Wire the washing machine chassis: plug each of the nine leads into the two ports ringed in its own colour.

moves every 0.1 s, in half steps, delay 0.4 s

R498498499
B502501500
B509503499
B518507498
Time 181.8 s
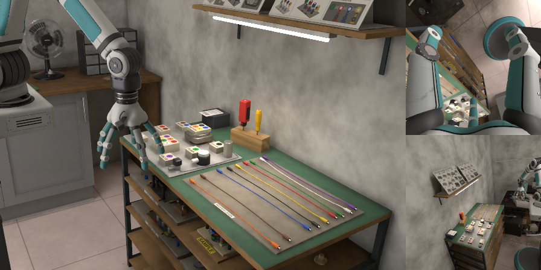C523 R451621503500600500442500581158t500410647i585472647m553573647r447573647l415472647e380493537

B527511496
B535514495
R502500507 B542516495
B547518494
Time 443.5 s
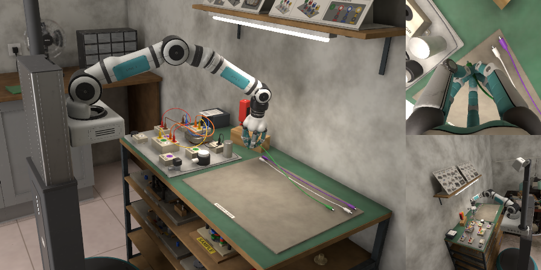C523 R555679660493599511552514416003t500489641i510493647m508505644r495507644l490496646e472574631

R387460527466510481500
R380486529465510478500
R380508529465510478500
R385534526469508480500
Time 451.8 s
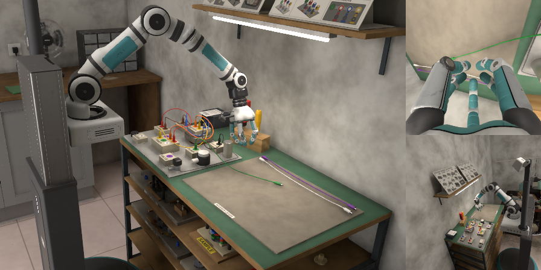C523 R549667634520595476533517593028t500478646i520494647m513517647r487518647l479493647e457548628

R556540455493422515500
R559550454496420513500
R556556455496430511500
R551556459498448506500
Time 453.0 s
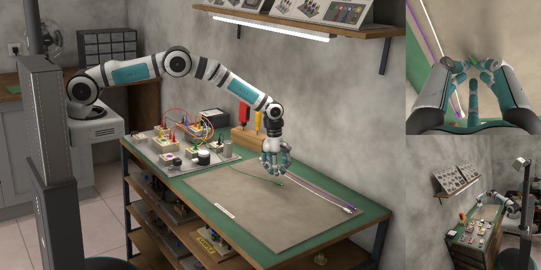C523 R578688612515598490418518555028t500478646i520494647m513517647r487518647l479493647e477581615

hold
hold
hold
R496520499
R499540497
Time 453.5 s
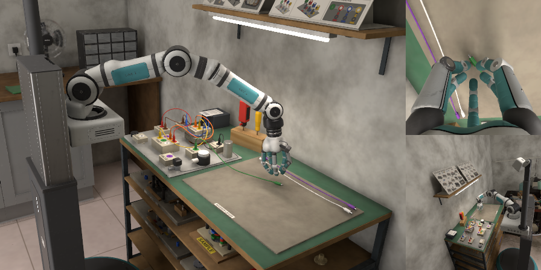C523 R578688613515598490419518555028t500478646i520494647m513517647r487518647l479493647e477580615

R499544497
R498532499498500499500
R496524501
R497516501
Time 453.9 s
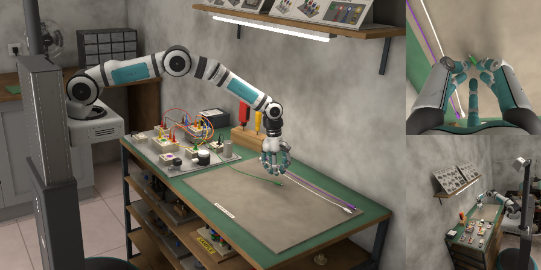C523 R577689613515598490419518555028t500478646i520494647m513517647r487518647l479493647e477581615

R498510499
R498506499
R501502498
R501502496
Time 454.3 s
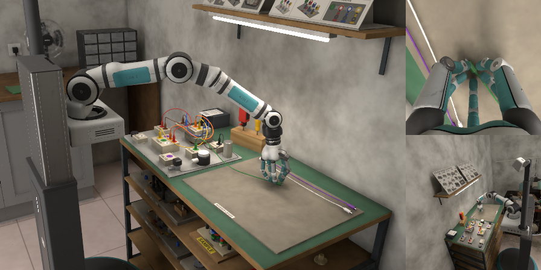C523 R578697612515598489419518555028t500478646i520494647m513517647r487518647l479493647e479587615

R502502494t500499501
R504502495
hold
hold
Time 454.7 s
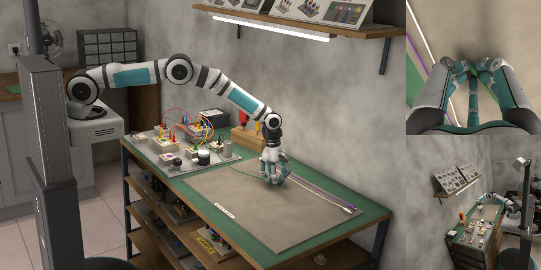C523 R578699612515598489419519555027t500479646i520494647m513517647r487518647l479493647e479588615

Rt500498501
hold
hold
R498500499t500499501i497501500m498497500r502497500l503501500
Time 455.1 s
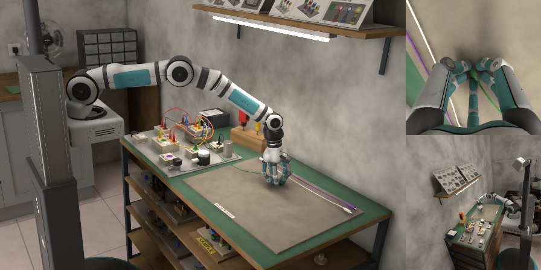C523 R579699612515598489419519555027t500479646i520494647m513517647r487518647l479493647e479590615

R499498497t500499500i495501500m497496500r503496500l505502500
R501498496r503496500
R501498496i495501500m497496500r503496500l505502500
R501498498i495502500m497496500r503495500l505502500
R501496498i495502500m497496500r500500499l505502500
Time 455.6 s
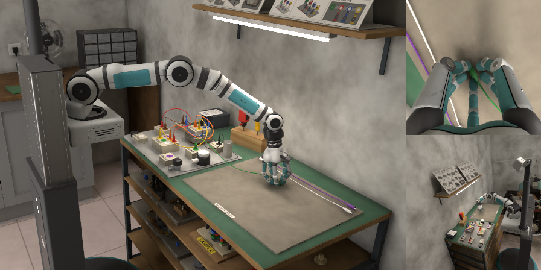C523 R579699612515598489419519555027t500479646i520494647m512517647r487518647l480493647e479590615

Ri495502499m500500499l505502499
R498494499i495502500r500501499l504501500
R498490499t500506497i491503494m493491494r507492495l510503494
R497488501t500519489i473508479m481475480r518476481l528509479
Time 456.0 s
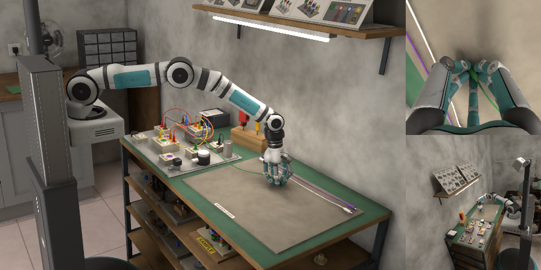C523 R580699611515598489419518555021t500478646i515495647m510513647r490514647l484495647e479591614

R497486501t500530479i461512460m474465462r525466464l540513459
R497484501t500527479i458515453m473465456r526466458l543515452
R498478499t500522483i459516453m474468458l543517451
R498472499t500520485r526468460
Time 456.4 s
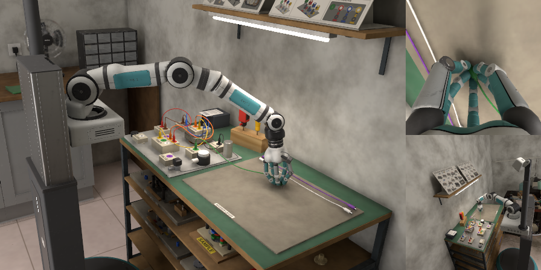C523 R580698611515598489419519555019t500479646i511497648m509512646r490513646l487496648e479590614

R498462499
R496458499i460515455l543515452
R496472501
R497488501
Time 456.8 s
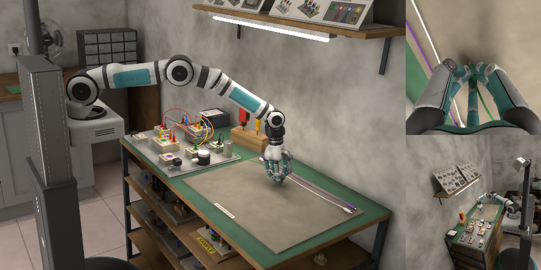C523 R580696611515598489419519555006t500489641i509495646m507506644r492509644l489495646e479588614

hold
Rt500519486i459516454m473469458l542516451
hold
R487482506
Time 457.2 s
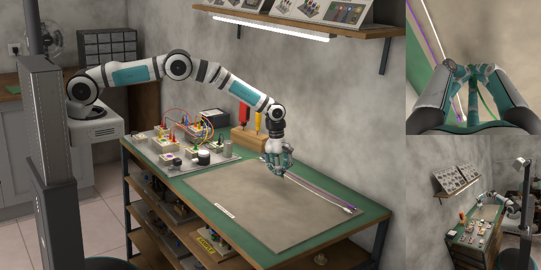C523 R580688611515598489419519555006t500489640i509495646m507506644r492509644l489495646e478583614

R471454518500504500500
R454424532503514499500
R440406542507528498500t500518487i460516454m472469458r526468459
R432400548510540495500
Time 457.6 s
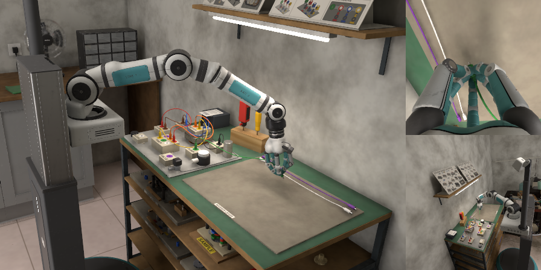C523 R580688611515598489419518555006t500489640i509495646m507506644r492509644l489496646e478584614

R427402550512548495500
R424408554516552497500
R421412557518558495500t500517488i459516453m472469457l543516450
R417418557520562496500
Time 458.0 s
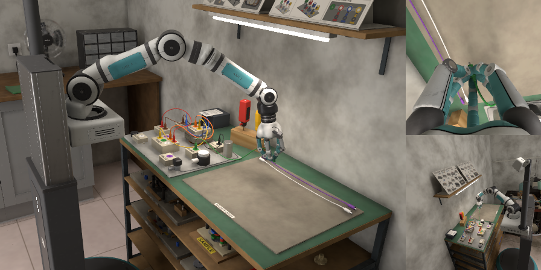C523 R570673618515598490428518567006t500489640i509495646m507507644r492509644l489496646e471567617

R414424561521566498500
R410430564523568499500
R408436565523572499500t500517489i460517454r527468458
R405442566523574501500
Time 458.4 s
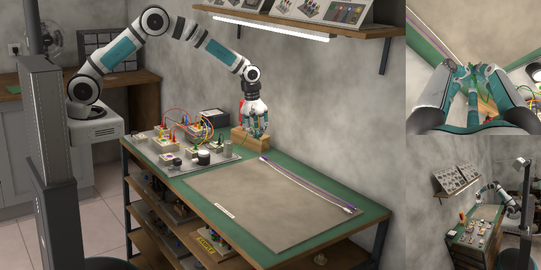C523 R554654630517598495460511591006t500489640i509496646m507507644r492509644l489496646e456546620

R403448568522574503500i459517452
R401456567522576505500
R397468566521576507500
R398484564517574505500
